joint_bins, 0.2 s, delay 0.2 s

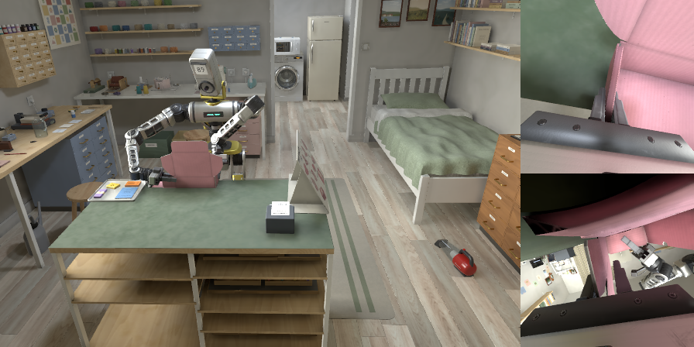R joints 56 55 -77 73 -16 67 -104, 478 -185 878, 4 99 -16, -100 5 5, 22. L joints 113 8 -131 120 -127 61 -57, 423 29 853, 58 -4 -81, -7 -100 0, 9. Torso joints 359. Base. Camera 2218 257 1704, -91 0 -42, 2 100 -3

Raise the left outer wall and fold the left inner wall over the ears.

127 134 133 110 129 152 123 52 128 128 128 128 128 128 128 12 128 128 128 128
